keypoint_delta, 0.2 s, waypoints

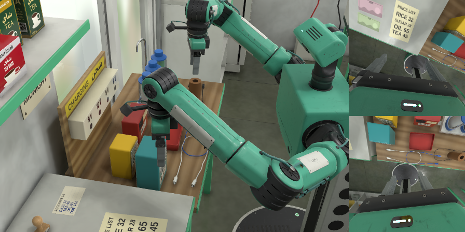R 76 722 1299, -3 100 0, -9 0 100, 61. L -32 748 877, 0 100 0, -2 0 100, 110. Base. Camera 1148, 0 59 81, 100 -1 0

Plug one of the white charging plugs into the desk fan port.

R509539484490499528484500465 L500500500 B500500500
